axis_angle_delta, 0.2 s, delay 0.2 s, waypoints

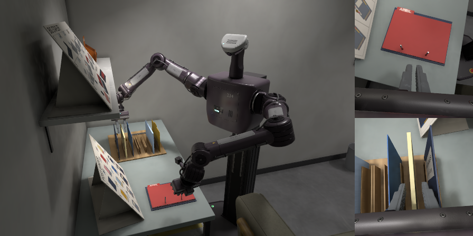R 424 -564 150, 20 46 -87, 91 -41 0, 30. L 532 81 121, -15 -50 -85, -96 29 0, 7. Base. Camera 1115 687 834, -63 -67 -40, -73 69 0

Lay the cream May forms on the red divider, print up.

right position: 0.0 0.0 -0.4; rotation: -0.44 -0.52 -0.73 0.2
left position: 0.0 0.1 0.0; rotation: -0.74 0.26 0.62 0.8; gripper: 0.9
base: 0.0 0.0 0.0
